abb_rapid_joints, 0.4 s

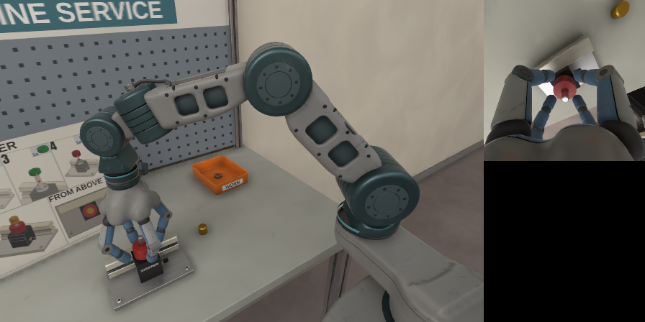R joints 9 -65 35 78 0 67 -137, 482 350 87, 0 0 -100, -98 -22 1, 55, tips 0 -36 158, 36 0 157, 0 37 158, -37 0 158. Torso joints 581. Base. Camera -12 397 515, 75 -46 -47, -54 -84 -4
MoveAbsJ [9.1,-64.5,34.9,78.1,-0.5,67.3,-136.7], vmax, fine, tool0;
g_MoveTo 54.5;
Set_thumb [0.0,-36.4,157.5];
Set_index [36.5,0.0,157.4];
Set_middle [0.0,37.1,157.7];
Set_ring [-36.7,0.0,157.6];
Set_torso [581.2];
Set_base [0.0,0.0,0.0];

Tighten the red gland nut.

MoveAbsJ [8.3,-63.7,34.5,78.8,-0.5,66.9,-124.8], vmax, fine, tool0;
g_MoveTo 22.0;
Set_thumb [0.0,-16.3,151.9];
Set_index [9.6,0.0,148.9];
Set_middle [0.0,9.5,148.9];
Set_ring [-9.8,0.0,148.8];
